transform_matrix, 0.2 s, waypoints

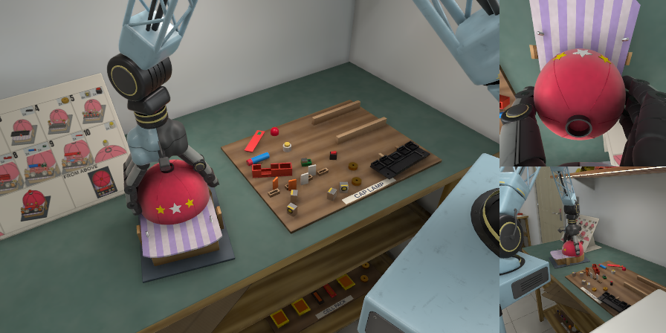R 659 186 85, 0 1 -100, 49 87 1, 151, tips 0 -94 175, 30 75 178, 0 80 179, -30 74 179. Camera 76 481 656, 56 -52 -64, -71 -70 -6
matrix: -0.870 0.493 -0.004 0.659 0.493 0.870 0.013 0.186 0.010 0.009 -1.000 0.085; gripper: 0.151; thumb: 0.000 -0.094 0.175; index: 0.030 0.075 0.178; middle: 0.000 0.080 0.179; ring: -0.030 0.074 0.179

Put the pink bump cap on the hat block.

matrix: -0.869 0.494 -0.004 0.659 0.494 0.869 0.004 0.187 0.005 0.001 -1.000 0.084; gripper: 0.142; thumb: 0.000 -0.091 0.177; index: 0.030 0.072 0.179; middle: 0.000 0.078 0.180; ring: -0.030 0.072 0.180
